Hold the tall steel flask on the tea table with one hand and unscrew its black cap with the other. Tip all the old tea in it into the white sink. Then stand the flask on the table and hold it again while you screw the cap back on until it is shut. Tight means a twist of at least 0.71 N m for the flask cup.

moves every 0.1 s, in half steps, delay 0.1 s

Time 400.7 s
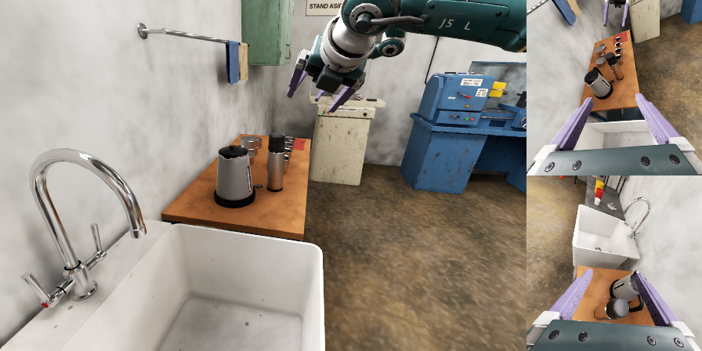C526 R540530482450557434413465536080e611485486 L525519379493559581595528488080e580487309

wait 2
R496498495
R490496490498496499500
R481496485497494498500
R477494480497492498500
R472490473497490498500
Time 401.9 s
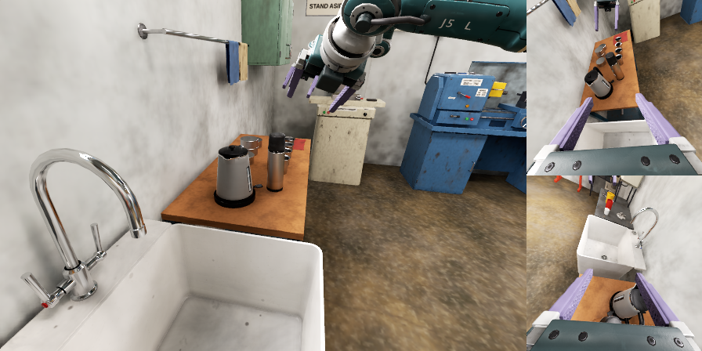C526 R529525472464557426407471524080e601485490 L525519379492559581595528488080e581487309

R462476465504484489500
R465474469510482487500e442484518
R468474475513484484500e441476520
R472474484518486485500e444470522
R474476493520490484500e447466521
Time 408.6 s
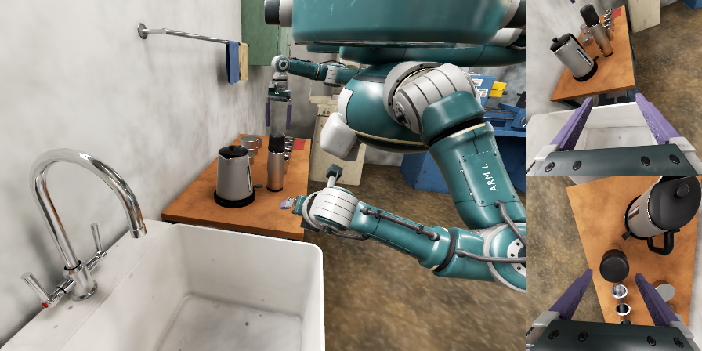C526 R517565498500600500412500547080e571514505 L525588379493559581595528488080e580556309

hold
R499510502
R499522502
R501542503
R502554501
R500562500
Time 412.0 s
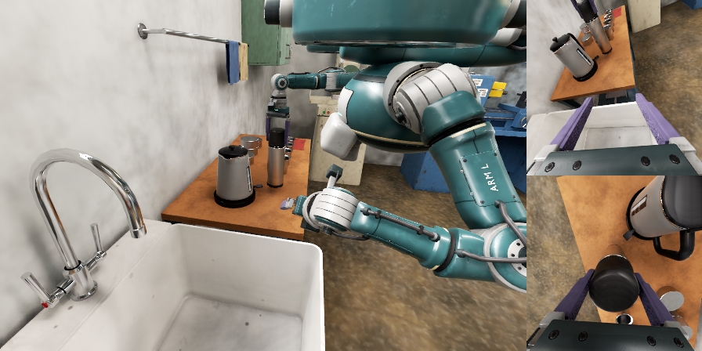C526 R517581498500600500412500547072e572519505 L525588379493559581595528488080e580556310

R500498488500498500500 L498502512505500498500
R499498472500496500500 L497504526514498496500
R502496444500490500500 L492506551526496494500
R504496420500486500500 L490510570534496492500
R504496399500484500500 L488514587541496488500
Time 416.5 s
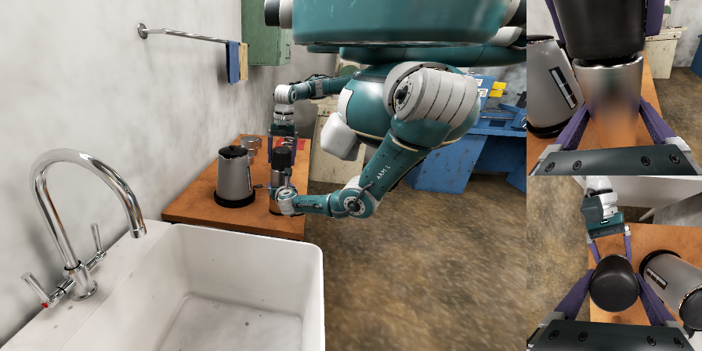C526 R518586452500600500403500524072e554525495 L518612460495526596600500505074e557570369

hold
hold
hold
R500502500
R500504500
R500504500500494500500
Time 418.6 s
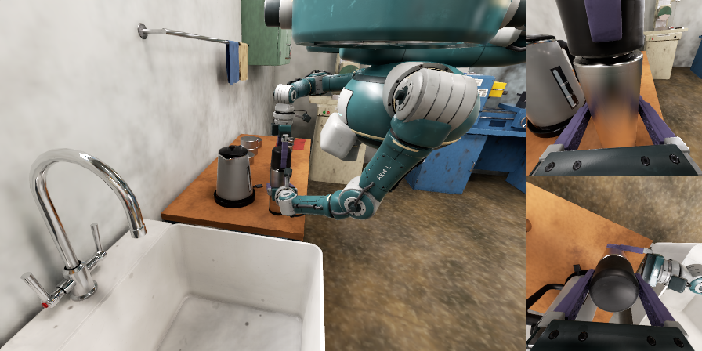C526 R519586453500600501520500402072e553521496 L518612459495525597600500506072e557570368

R498498495497380501500
R498498495497380501500
R498498495497380501500e497490498
R498498495497380501500
R500500496498382499500
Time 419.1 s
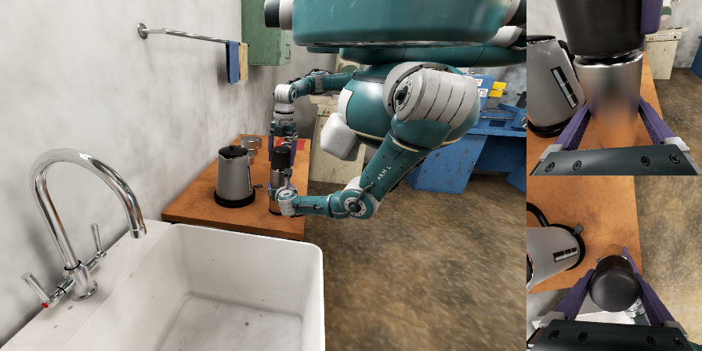C526 R518586453500600501593500462072e553520496 L518612459494525597600500506072e557570368

R501500494497380501500
R501500494497380498500
R501500494497382498500e497490498
R501500494497382498500
R503500495498382499500
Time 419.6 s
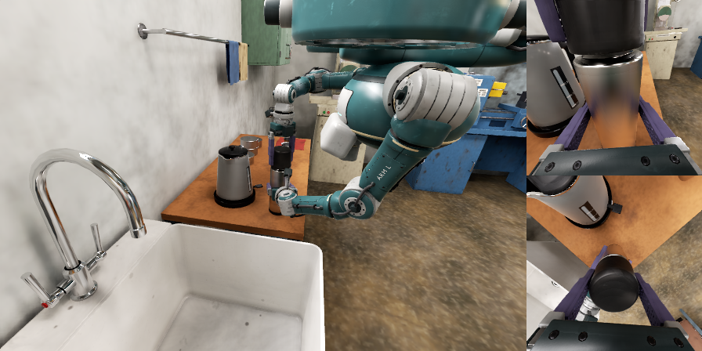C526 R518585453500600501583500556072e553519496 L518612459495525597600500506072e557570368

R503500495498380499500
R502500497498382499500
R502500497497382498500
R502500497498382499500
R502500497498384499500e498494499
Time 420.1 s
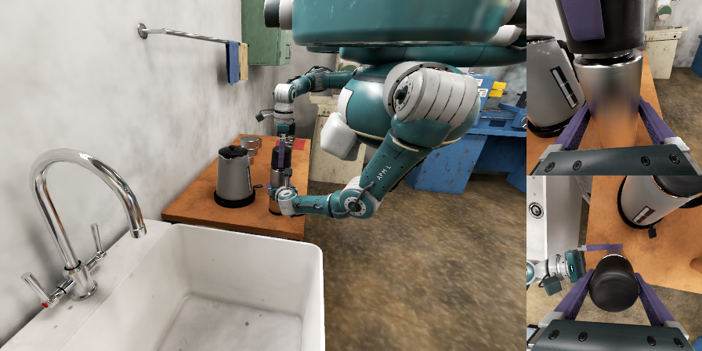C526 R518585453500600500499500600072e553518496 L518612459495526596600500506072e557570368

R502500497499388497500
R502500497499408497500
R502502497500436500510
R504502497498464499500
hold
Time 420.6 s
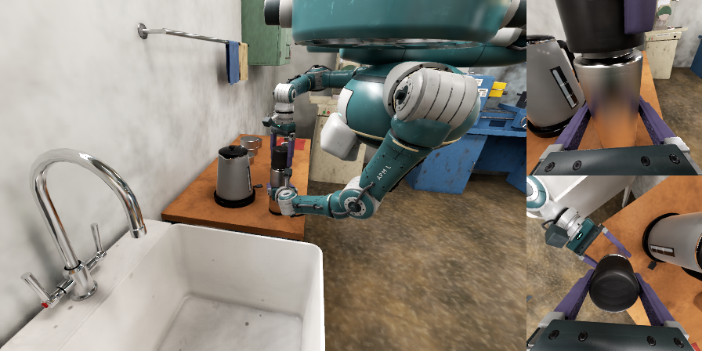C526 R518585453500600500432499574072e552517496 L518612459495526597600500506072e557570368

hold
R500502500500502500500
R499500502500518500500
R500500500500538500500
R500500500500566500500
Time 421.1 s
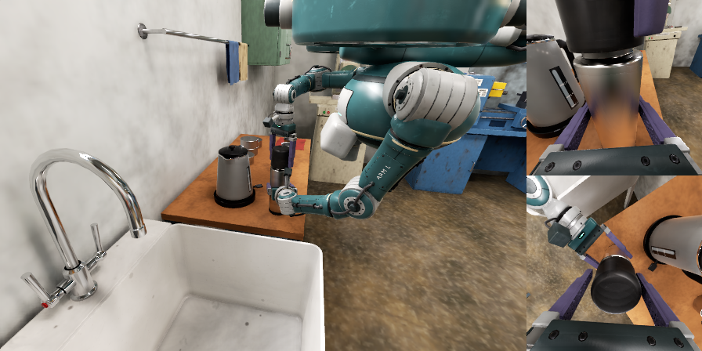C526 R518586452500600500435500576080e552517496 L518612460495526596600500505072e557570368

R500500500500586500500e498496499
R502500501500596500500
R502500501500596500500
R500500500500580500500
R500500500501560498460
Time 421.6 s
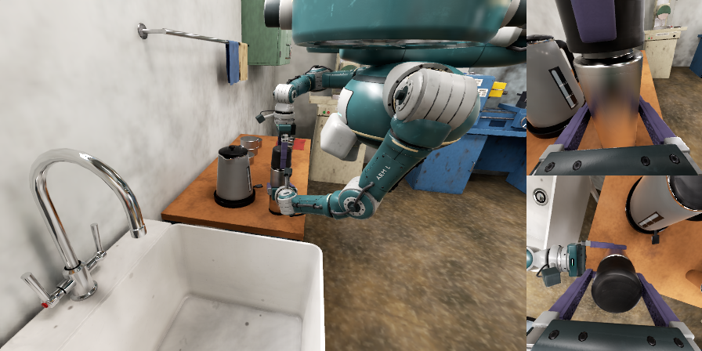C526 R518586453500600500501500600080e553517496 L518612460495526596600500505072e557570368

R500500500501534498460
R500500500500514500460
hold
R500500496497500501460
R500500496497500501490
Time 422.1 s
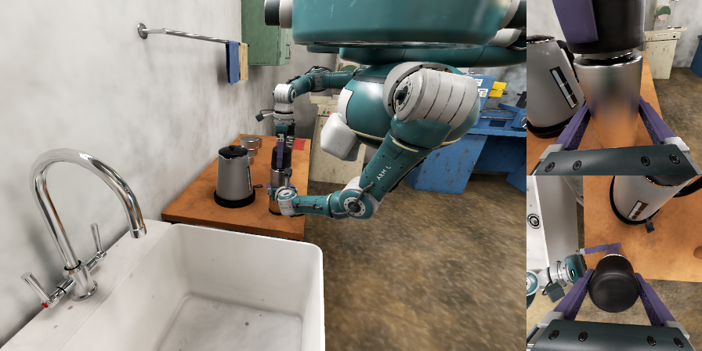C526 R518586453500600501522499598073e552518496 L518612459495526597600500505072e557570368

R500500496497500501490
R500500496498498499490
hold
hold
hold
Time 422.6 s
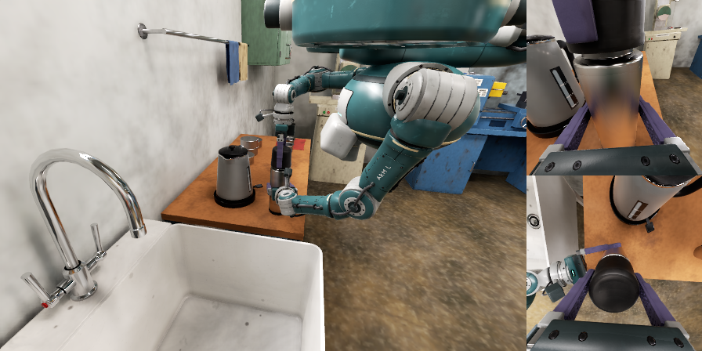C526 R518586453500600501522499598073e552518496 L518612459495526597600500505072e557570368

hold
hold
R502500497497484501500
R502500497497466501500
R500500496498436499500
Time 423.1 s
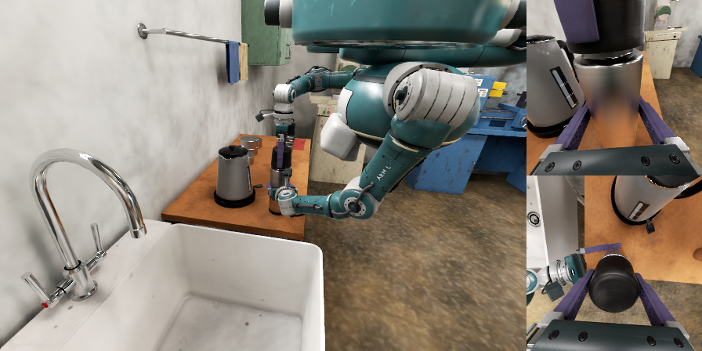C526 R518586453500600501517499599073e552518496 L518612459495526597600500505072e557570368

R499500497498410499500
R499500497498394499500
R501500498497394501500e500490500
R500500496497414501500
R500498496497440501500
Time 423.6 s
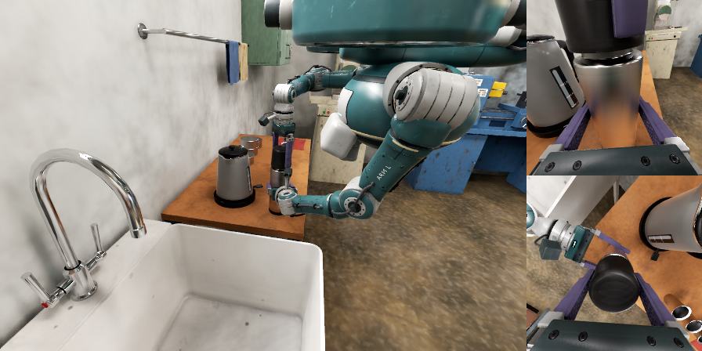C526 R518585453500600501453499588073e552517496 L518612459495526596600500505072e557570368

R500492496497468501500
R500488496497486501500
R499486497
hold
hold
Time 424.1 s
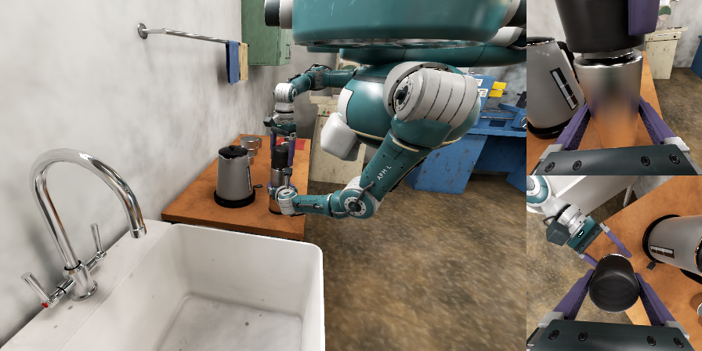C526 R518585453500600502431499573073e552516496 L518611460495525597600500505072e557570368

hold
R498498499
R499504502497498501510
R499504502
hold
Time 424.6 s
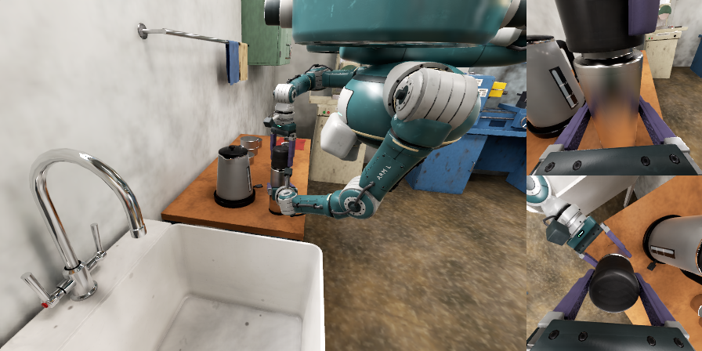C526 R519585453500600501431499572073e552516496 L518612460495526596600500505072e557570368

hold
R500502500498502499500
R500500500498522499500
R500500500500546500500
R500500500500576500500
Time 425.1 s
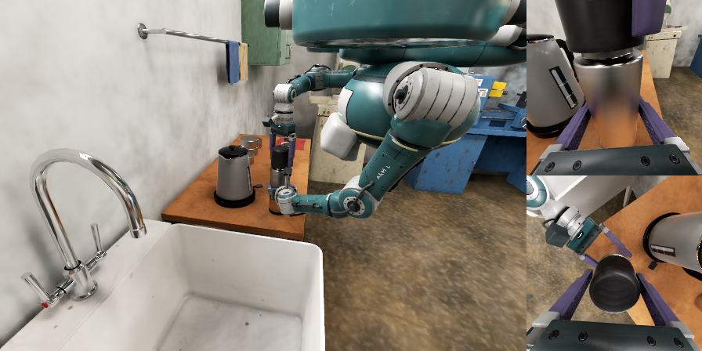C526 R518586453500600500437500578080e553517496 L518612460495526596600500505072e557570369

R500500500500600500500
R500500500500614500500
R500500500500616500500
R500500500500616500500e500502500
R502500501501618498500
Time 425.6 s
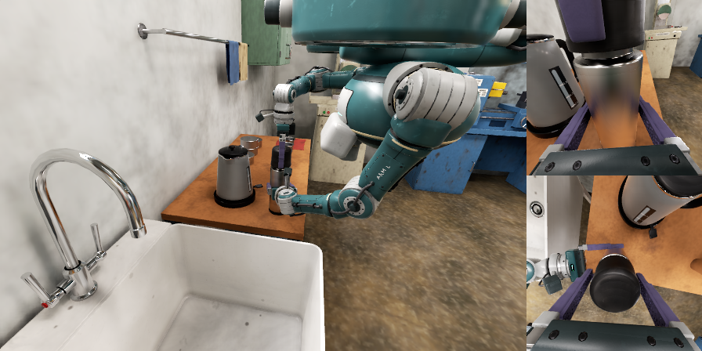C526 R518586453500600500517500599080e553518496 L518612460495526596600500505072e557570369

R500500500500618500500
R500502500500612500500
R500500500500594500500
R500500500500570500460
R500500500500540500460e498494499
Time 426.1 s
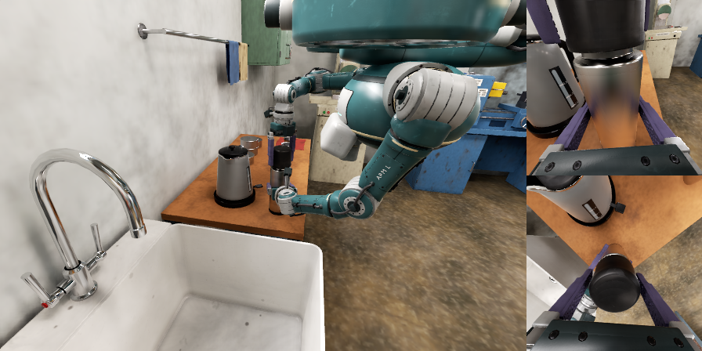C526 R518586453500600500588500548080e553519496 L518612460495526596600500505072e557570368

R500500500500516500460
hold
R500500500500500500460
R500500500500500500490
R500500500500500500490
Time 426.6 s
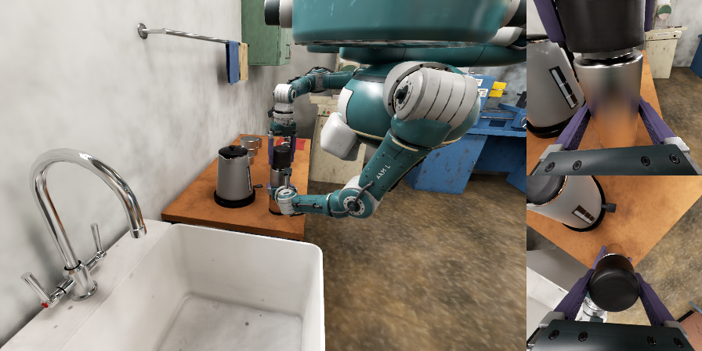C526 R518586453500600500593500537072e553519496 L518612460495526596600500505072e557570369

R500500500500500500490
hold
hold
hold
hold
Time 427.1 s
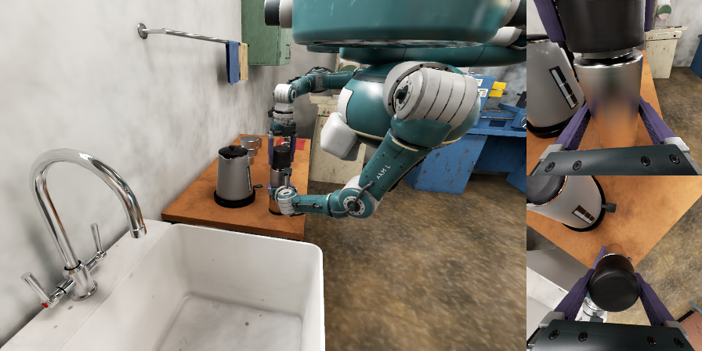C526 R518586453500600500593500537072e553519496 L518612460495526596600500505072e557570369

R500500500500486500500
R500500500500470500500
R500500500500444500500
R500500500500420500500
R500500500500404500500
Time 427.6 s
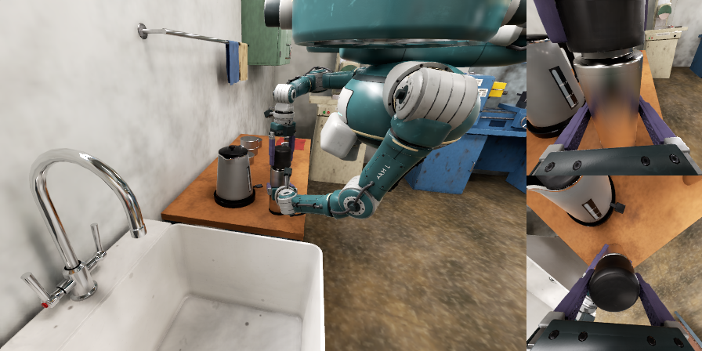C526 R518586453500600500581500559072e553519496 L518612460495526596600500505072e557570369

R500500500500400500500
R500500500500398500500
R500498500500396500500
R500498500500396500500
R498500499500398500500e497492498
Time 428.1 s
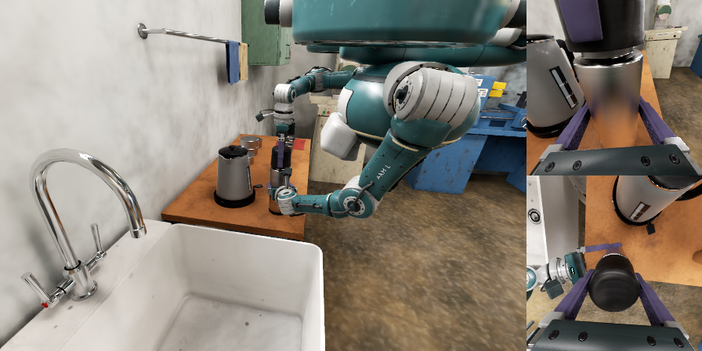C526 R518585453500600500508500600072e553518496 L518612460495526596600500505072e557570369

R498500499500400500500
R498500499500406500500
R500498500499426502500
R500498500497452501500
R500492500498476499500
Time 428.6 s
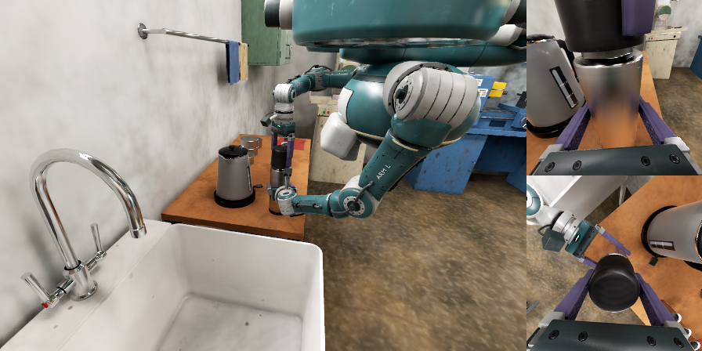C526 R518585453500600500439500579072e553517496 L518612460495526596600500505072e557570369

R499488497500490500500
R498490499
R500496500
R500498500
hold
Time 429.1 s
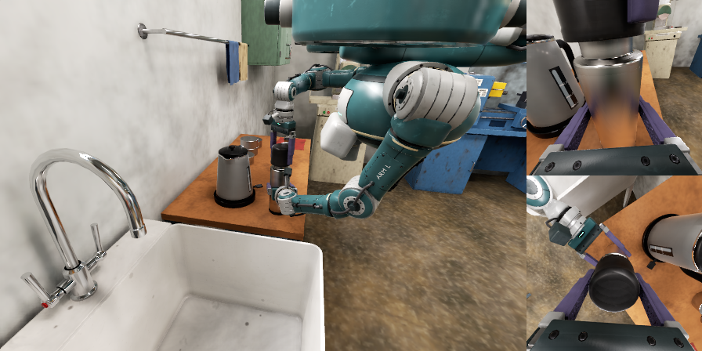C526 R518584453500600500433500574072e553516496 L518612460495526596600500505072e557570369

hold
hold
R500488500
R500476500
R500456500
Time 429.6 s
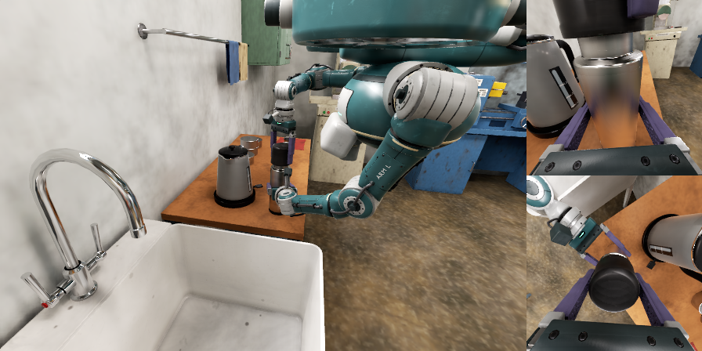C526 R518582453500600500433500574072e553516496 L518612460495526596600500505072e557570369

R501442503
R502434513500506500500
R506442526499512497500
R512464560499526497500 L500492500
R518486586500536500500e568494538 L499482497
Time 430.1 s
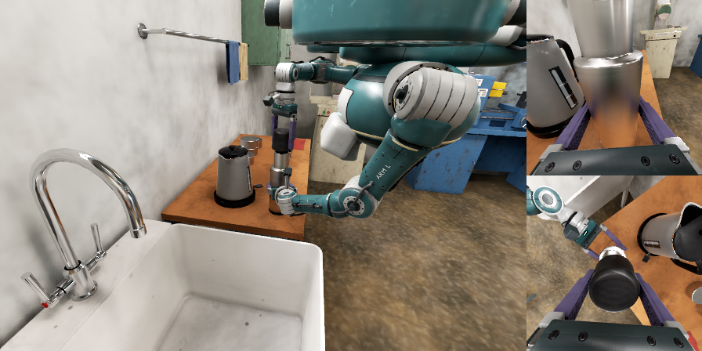C526 R519569457500600500437500578072e555511498 L518612460495526596600500505072e557570369

R522500597500540500500e575500535 L498462495
R517504588503536499500 L495448488500498500500
R512504564503526499500 L488440468500490500500
R509502542503518499500 L478438449500482500500
R504500518 L469440425500472500500
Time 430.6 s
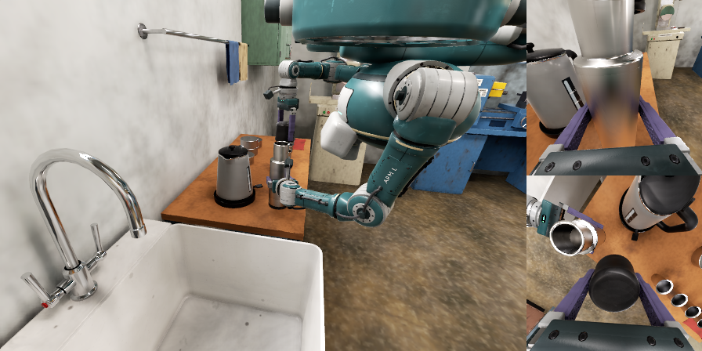C526 R523569476500600500461500592072e570511505 L517602455491527596600500509072e560571363

R501500507 L459444409500464500500
L456450395499460502500
L453456387499458502500
L452468381495460504500
L451478379491462504500
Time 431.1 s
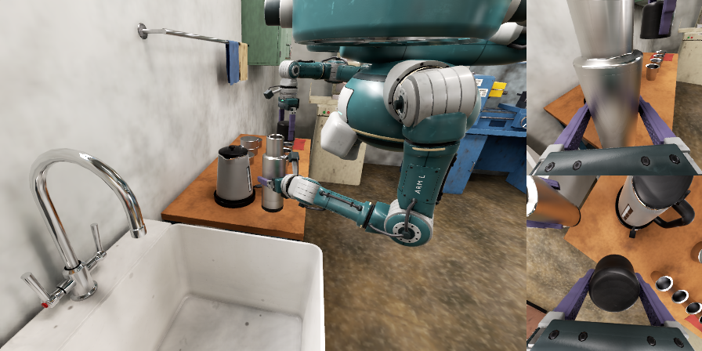C526 R524569478500600500463500593072e571511505 L507590431463529588592501539072e575573350

L450486376488464505500
L449490373486464504500
L452494372485464506500
L453496371484464507500
L453498371486464508500
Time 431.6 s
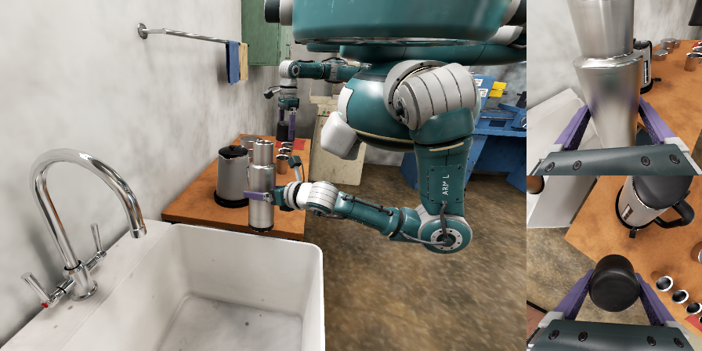C526 R524569478500600500463500593072e571511505 L496587401438536570577509564072e585570343

L452500368485464510500
L454500369487464511500
L454498369486464513500
L455496367488464514500
L455496367488464516500e500500479
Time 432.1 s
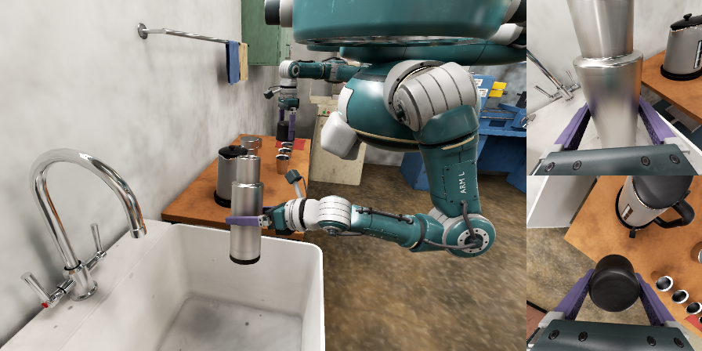C526 R524569478500600500463500593072e571511505 L485587370418536544554523581072e589568338

L456496365492464518500
L458496371492466518500
L464494384494470519500
L469496400495474518500
L479496427496482511500
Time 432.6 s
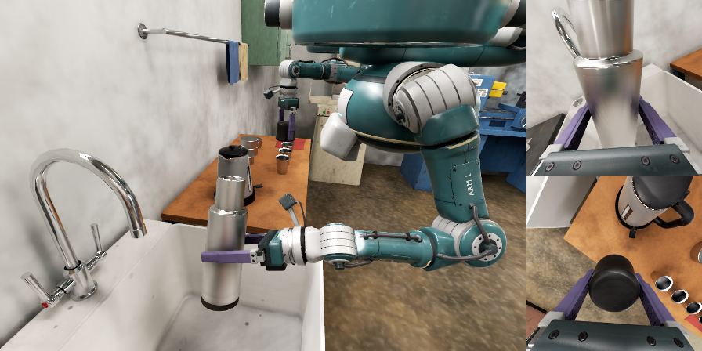C526 R524569478500600500463500593072e571511505 L475586341405524519527534590072e588567332

L485498453496488507500
L491498475
hold
hold
hold
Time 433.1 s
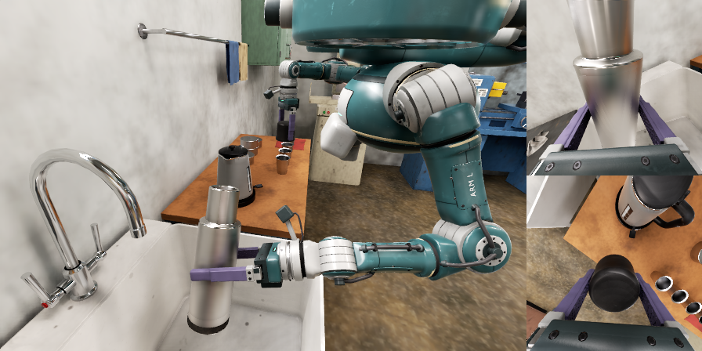C526 R524569478500600500463500593072e571511505 L473586333403521512519537591072e586566328

L498498492492500502500
L493498480481504505500
L486496460459508507500
L479494443441512511500
L476494429429512513500
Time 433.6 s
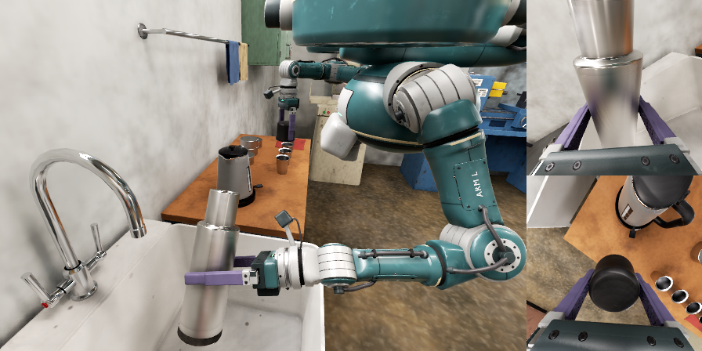C526 R524569478500600500463500593072e571511505 L471585328403519512520553582072e584564322

L474494424421514513500
L476494429421514513500
L477492439426512514500
L479494452431510512500
L483494465439508511500
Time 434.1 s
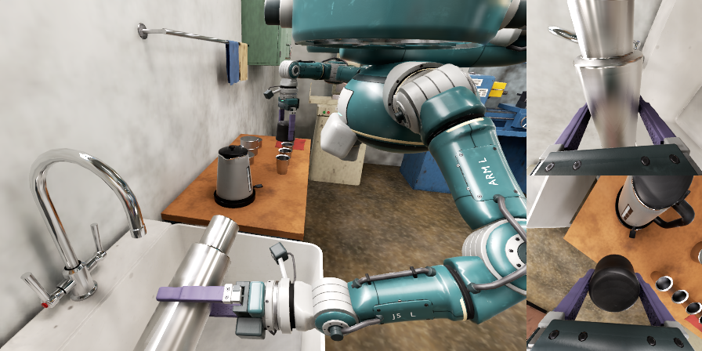C526 R524569478500600500463500593072e571511505 L465584312402515512518593531072e574551304

L487494479444506510500
L490494490448506510500
L492496498452506508500
L495496504457506508500
L495496509457504508500
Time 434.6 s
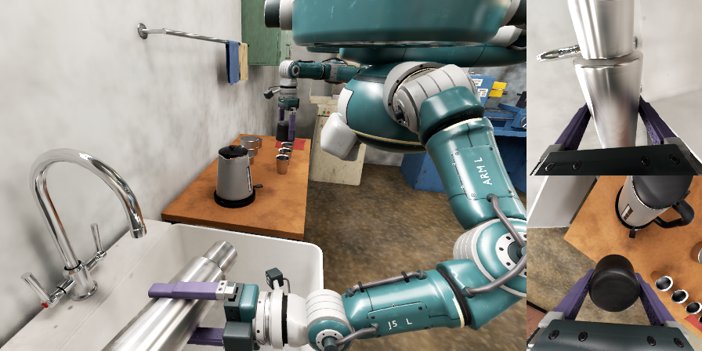C526 R524569478500600500463500593072e571511505 L462583308402512512511599489072e571550303

L495494513456504510500
L496494516454504509500
L498494520451506509500
L501496528448506510500
L500494537446506511500
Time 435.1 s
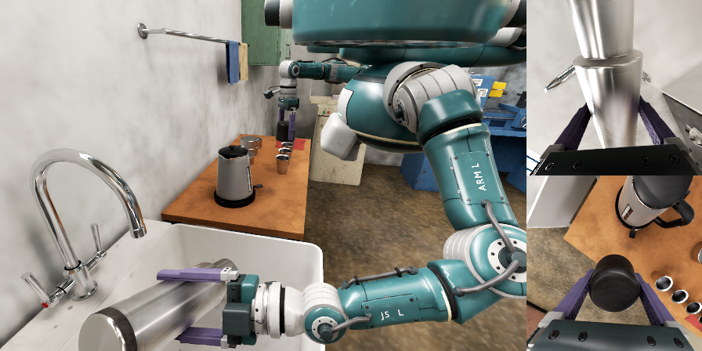C526 R524569478500600500463500593072e571511505 L462583311401510512503588452072e572555307

L501494547441504511500
L505494553439504511500
L506494551441504511500
L506494542451504509500
L501494531467502507500
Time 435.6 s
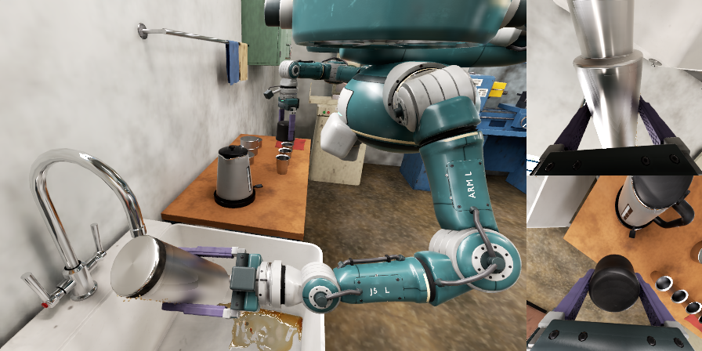C526 R524569478500600501463500593072e571511505 L463582323401506512493550414072e575562315

L501498519479502504500
L500498509
L501498503
L500498500500500500500
L500500500
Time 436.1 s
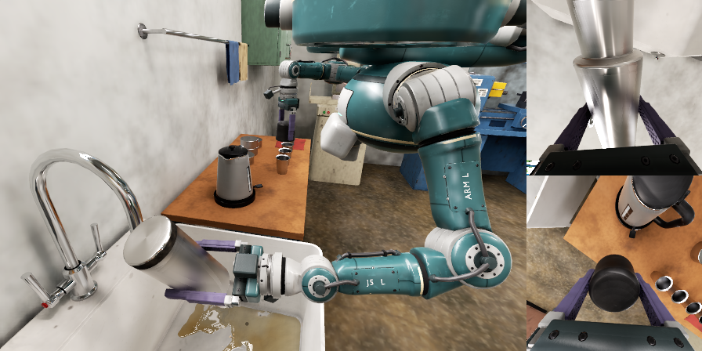C526 R524569478500600500463500593072e571511505 L463581327401505512491538408072e576564319

hold
hold
hold
hold
hold
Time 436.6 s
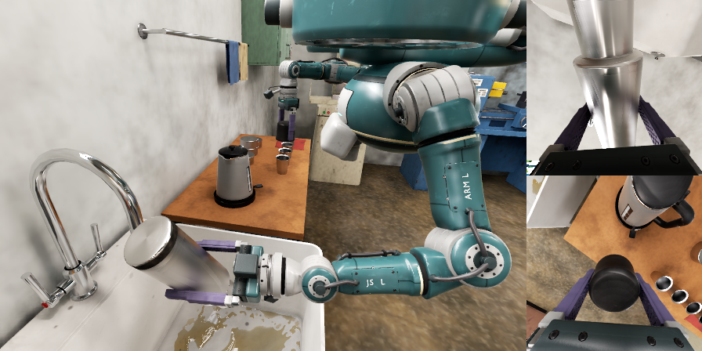C526 R524569478500600500463500593072e571511505 L463581327401505512491538408072e576564319

hold
hold
hold
hold
hold
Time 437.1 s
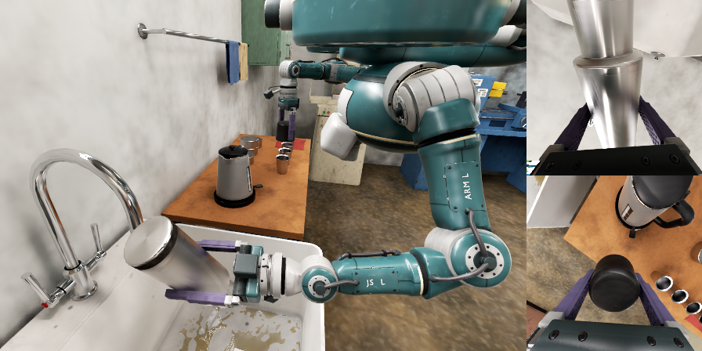C526 R524569478500600500463500593072e571511505 L463581327401505512491538408072e576564319

hold
hold
hold
L500498496513500498500
L500500491528498495500
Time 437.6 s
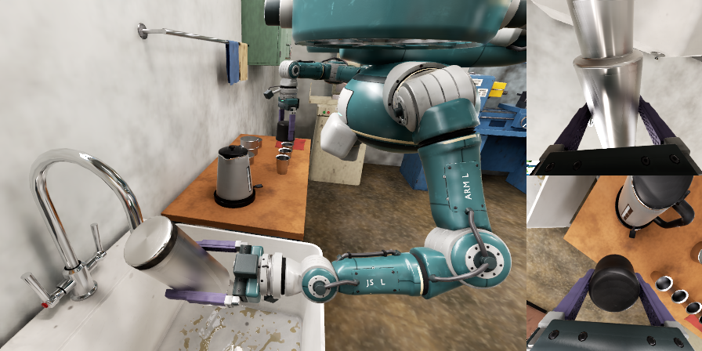C526 R524569478500600500463500593072e571511505 L463581327401505512491538408072e576564319

L503502483556496490500
L505504475579494485500
L506506469602492481500
L507506467610490479500
L509506471613488478500
